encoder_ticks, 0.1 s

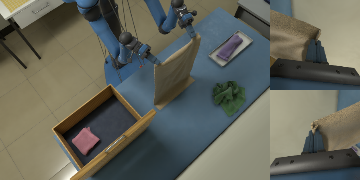R joints -2 40 131 14 -101 -87, 631 -148 1315, 90 26 -35, -36 0 -93, 5. L joints -4 40 131 12 -100 -87, 633 134 1314, 90 -26 -35, 36 0 93, 4. Torso joints 677. Base. Camera 1138 -634 2425, -37 23 -90, 64 77 -7
2029,2502,3537,2202,893,1061,5,2004,2499,3533,2181,905,1063,4,677,0,0,2048

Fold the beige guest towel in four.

2028,2502,3537,2201,893,1061,4,2004,2500,3535,2181,902,1063,0,677,0,0,2048
